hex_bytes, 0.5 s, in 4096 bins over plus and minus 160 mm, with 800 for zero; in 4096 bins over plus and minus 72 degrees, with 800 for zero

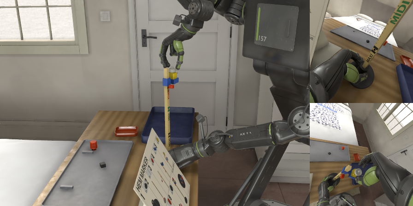R 53 328 1246, -3 100 -3, -75 0 66, 34, tips 15 23 124, 24 73 125, 7 72 125, -10 40 66, -21 39 60. L 33 679 1202, -41 60 69, 86 -1 52, 29, tips 15 -24 124, 24 -67 125, 6 -69 125, -10 -43 56, -22 -42 51. Base. Camera 712, -1 35 94, 100 3 0

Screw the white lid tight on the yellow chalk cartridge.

80180E85F8088007E1C898038368018007B18008007B18008027FC809800800800800800800800800800D80800800800800800800800800800800800800800800800800800800
